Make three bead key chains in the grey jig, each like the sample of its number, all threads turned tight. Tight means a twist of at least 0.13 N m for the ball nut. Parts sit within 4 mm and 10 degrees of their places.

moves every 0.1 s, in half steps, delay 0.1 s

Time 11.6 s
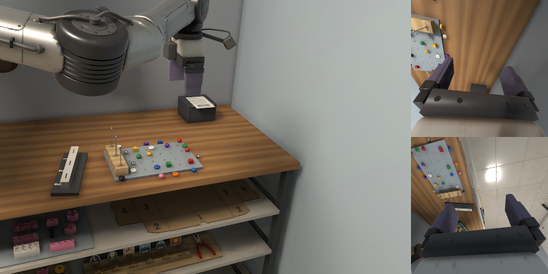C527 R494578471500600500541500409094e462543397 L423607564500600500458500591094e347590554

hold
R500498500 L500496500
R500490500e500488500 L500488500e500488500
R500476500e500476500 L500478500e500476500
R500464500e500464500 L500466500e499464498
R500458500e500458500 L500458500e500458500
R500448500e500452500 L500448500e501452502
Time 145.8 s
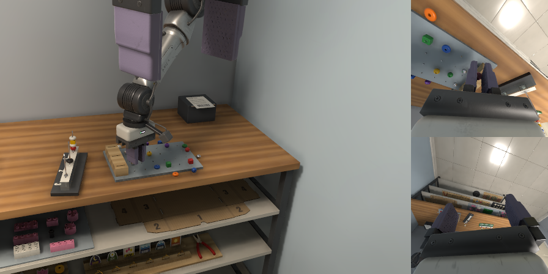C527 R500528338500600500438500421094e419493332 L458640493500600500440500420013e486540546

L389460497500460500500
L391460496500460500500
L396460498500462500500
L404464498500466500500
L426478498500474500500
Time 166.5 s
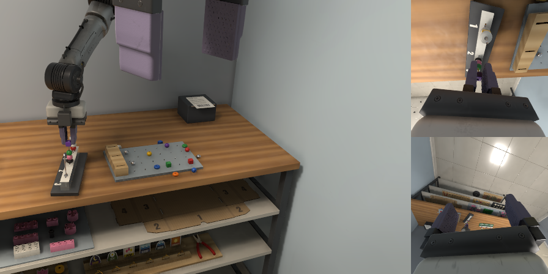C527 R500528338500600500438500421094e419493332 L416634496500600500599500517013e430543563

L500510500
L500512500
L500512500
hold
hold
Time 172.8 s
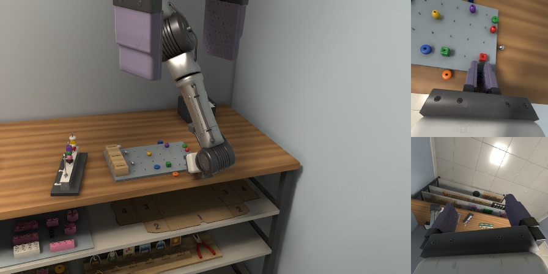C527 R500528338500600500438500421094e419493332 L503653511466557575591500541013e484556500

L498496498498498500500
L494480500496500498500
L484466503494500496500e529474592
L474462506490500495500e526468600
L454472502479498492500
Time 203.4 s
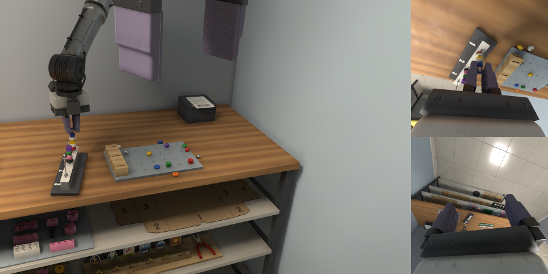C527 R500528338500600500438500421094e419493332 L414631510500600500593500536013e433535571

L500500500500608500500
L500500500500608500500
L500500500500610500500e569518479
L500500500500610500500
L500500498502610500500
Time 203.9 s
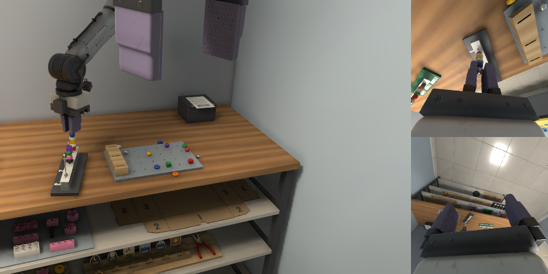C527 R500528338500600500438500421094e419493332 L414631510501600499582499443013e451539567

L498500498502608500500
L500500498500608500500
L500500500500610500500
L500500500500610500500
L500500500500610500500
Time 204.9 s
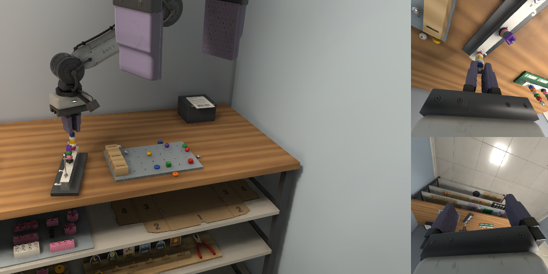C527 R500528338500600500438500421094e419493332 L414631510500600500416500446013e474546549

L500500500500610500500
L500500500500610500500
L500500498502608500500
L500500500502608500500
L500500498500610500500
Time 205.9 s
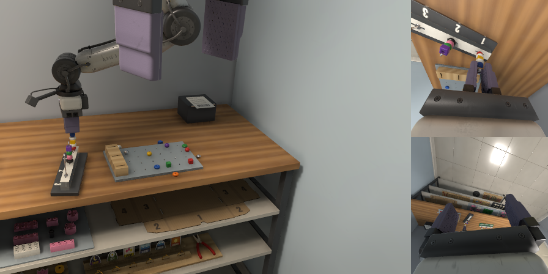C527 R500528338500600500438500421094e419493332 L414631510500600500463500593013e487551522

hold
L500500500500500500510
L500500500500500500508
hold
hold
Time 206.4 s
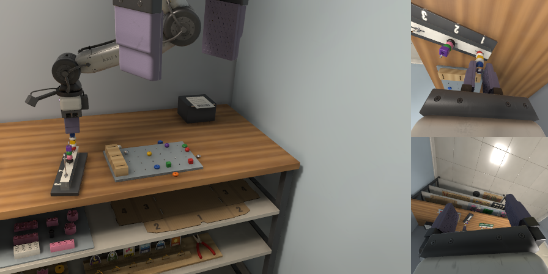C527 R500528338500600500438500421094e419493332 L414631510500600500463500593022e487551522

L498500500500476500500
L498500500500434500500
L498500502500402500500
L500500502498392500500
L500500500498390500500
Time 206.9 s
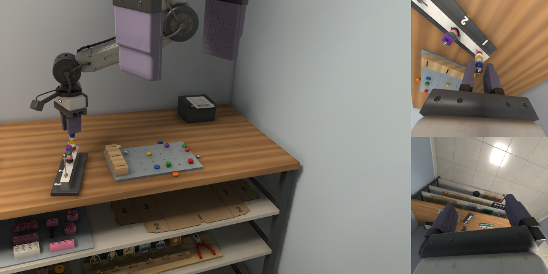C527 R500528338500600500438500421094e419493332 L414631510500600500418500557021e483549534

L500500500500390500500
L500500500500390500500
L500498498498390500500
L500498500500390500500
L500500500500392500500
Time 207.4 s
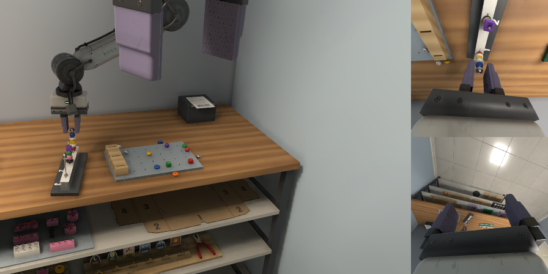C527 R500528338500600500438500421094e419493332 L414631510500600500407500463021e474546549

L500500500500392500500
L500500500500390500500
L500500500500390498500e462490533
L500500500500390498500
L500500500498390500500
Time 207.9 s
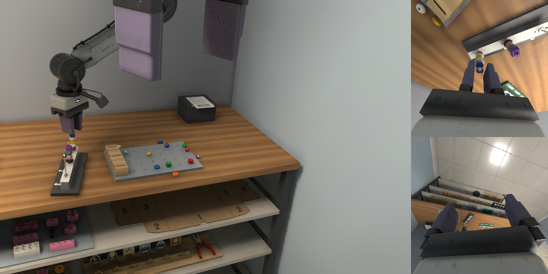C527 R500528338500600500438500421094e419493332 L414631509500600500479500402021e464543558

L500500500498390500500
L500500500500390500500
L498500498500390500500
L498500500500392500500
L500500500500392500500
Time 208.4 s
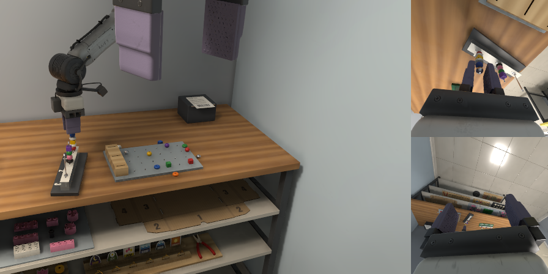C527 R500528338500600500438500421094e419493332 L414631510500600500570500428021e452539566

L500500500500390500500
L500500500500390500500e443486518
L498500500500390500500
L500500500500390500500
L500500500500390500500
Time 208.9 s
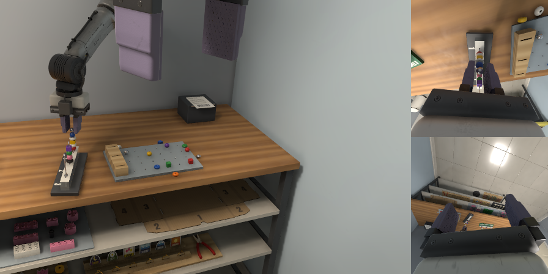C527 R500528338500600500438500421094e419493332 L414631509500600500600500508021e439536570

L500500500500390498500
L500500500500392498500
L498500500500392500500e411480495
L500500500500392500500
L500498498500390500500
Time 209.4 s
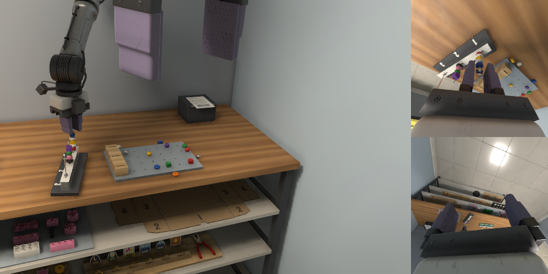C527 R500528338500600500438500421094e419493332 L414631510500600500540500592021e413530570

L498498498500390500500e397480470
L500500500500390500500
L502500500500414498500
L500500500500456498500
hold
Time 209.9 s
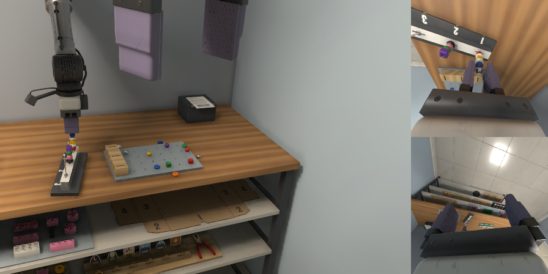C527 R500528338500600500438500421094e419493332 L414631510500600500463500593021e391526562

hold
hold
L500500500500502500479
L500500500
hold
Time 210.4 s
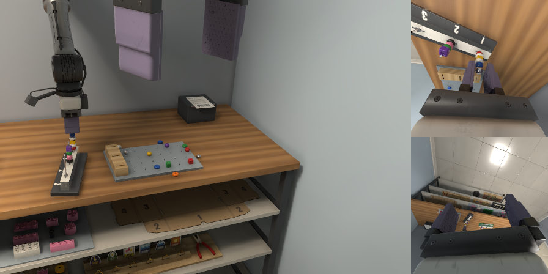C527 R500528338500600500438500421094e419493332 L414631510500600500463500593021e391526562

hold
hold
hold
hold
hold
L500500500500522500500
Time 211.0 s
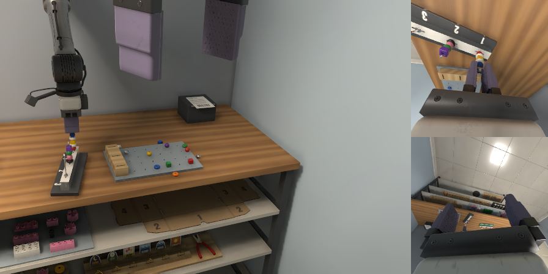C527 R500528338500600500438500421094e419493332 L414631510500600500463500593013e391526562

L500500500500564500500e565512533
L502500500500598500500
L502500500500610500500
L500500500500610500500
L500500500500610500500e606520520
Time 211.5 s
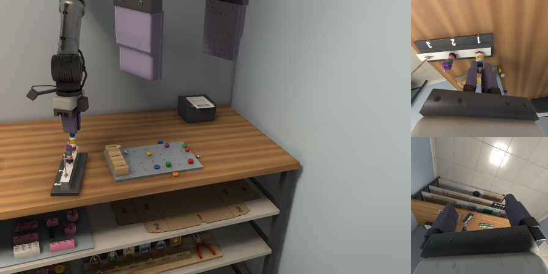C527 R500528338500600500438500421094e419493332 L414631509501600500531500595013e412530570

L500500500500608502500
L500500500500608502500
L500500500500608500500
L500500500500610500500
L500500500500610500500
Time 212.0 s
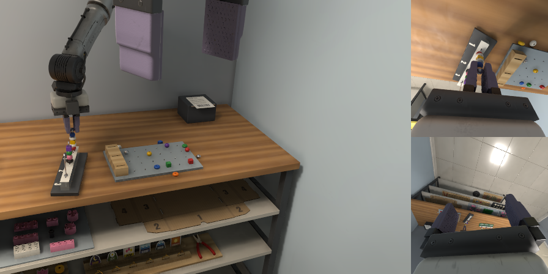C527 R500528338500600500438500421094e419493332 L414631510501600500596500528013e436535571

L500500500500610500500
L500500500502610500500
L500500500502610500500
L500500500500610500500
L500500500500608500500e558516473
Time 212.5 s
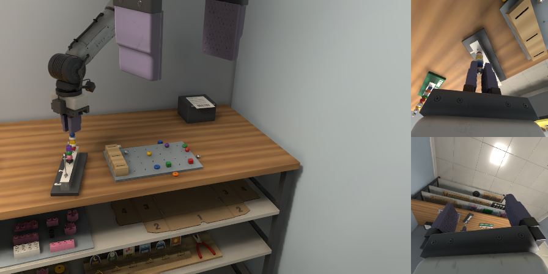C527 R500528338500600500438500421094e419493332 L414631510501600500576500435013e452539566

L500500500500608500500
L500500498500608500500
L500500500500610500500
L500500500502610500500
L500500500502610500500
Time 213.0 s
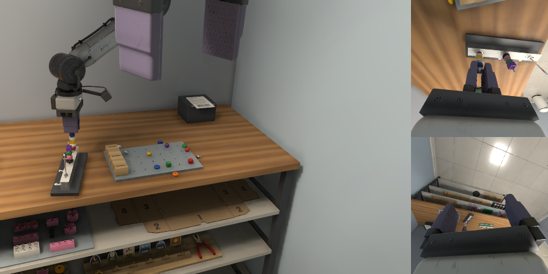C527 R500528338500600500438500421094e419493332 L414631510500600499489500401013e464543558

L500500498500610500500
L500500500500610500500
L500500500500610500500
L500500500502610500500e542514451
L500500500502610500500
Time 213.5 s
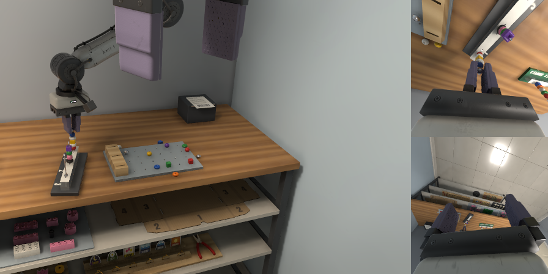C527 R500528338500600500438500421094e419493332 L414631510500600500411500454013e475546548

L500500498500610500500
L500500500500610500500
L500500500500608500500
L500500500502608500500
L500500500502610500500
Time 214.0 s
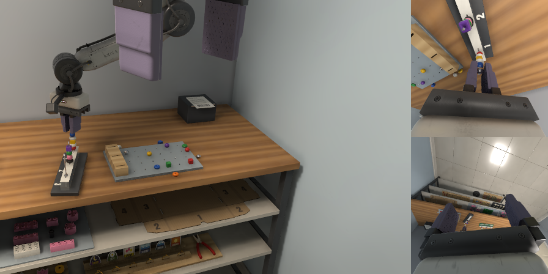C527 R500528338500600500438500421094e419493332 L414631510500600499413500548013e484549533

L500500498502610500500
L500500500500586500500
L500500500500544500500
hold
hold
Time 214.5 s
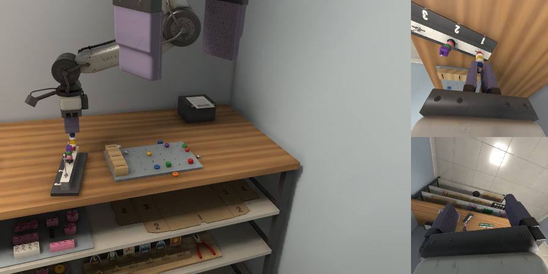C527 R500528338500600500438500421094e419493332 L414631510500600500463500593013e487551521

hold
L500500500500500500510
L500500500500500500508
hold
hold
hold
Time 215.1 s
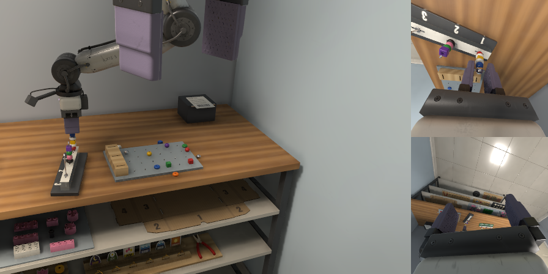C527 R500528338500600500438500421094e419493332 L414631510500600500463500593021e487551521

hold
L500500500500476500500
L500500500500434500500
L500500502500404500500
L500500502500392500500
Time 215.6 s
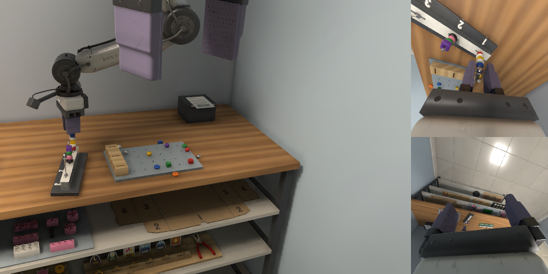C527 R500528338500600500438500421094e419493332 L414631510500600500431500572021e485550530

L500500500498390500500
L500500500498390500500
L500500500500390500500
L500500498500390500500
L500500498498390500500
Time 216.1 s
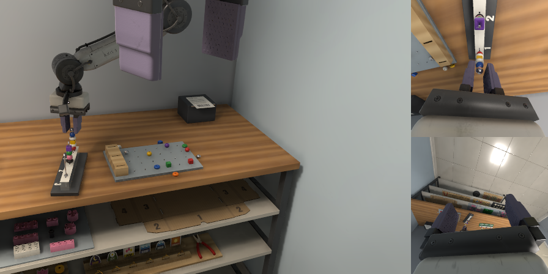C527 R500528338500600500438500421094e419493332 L414631509500600500402500482021e476547546

L500500500498390500500
L500500502500390500500
L500500500500392500500
L498500500500392500500
L500500500500390500500
